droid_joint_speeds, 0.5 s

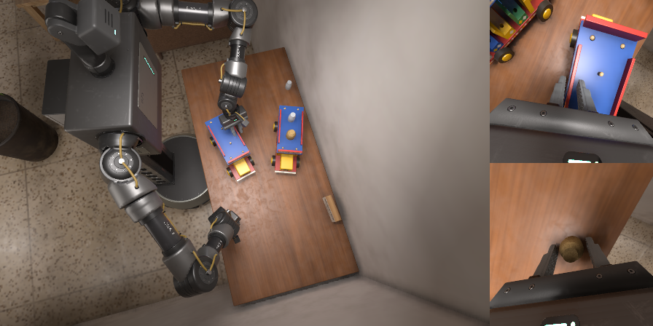R joints 64 60 -120 110 -40 -43 -6, 350 -444 21, 18 -18 -97, -71 -71 0, 54. L joints 83 5 -110 111 -57 -25 -55, 401 -28 162, 12 -29 -95, -91 -41 1, 22. Torso joints 881. Camera 402 -460 1310, 2 24 -97, 100 -7 0

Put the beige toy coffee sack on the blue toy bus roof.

[0.00, 0.00, 0.00, -0.01, 0.00, 0.01, 0.00, 0.72, 0.00, 0.00, 0.00, 0.00, 0.00, 0.00, 0.00, 0.80, 0.000]
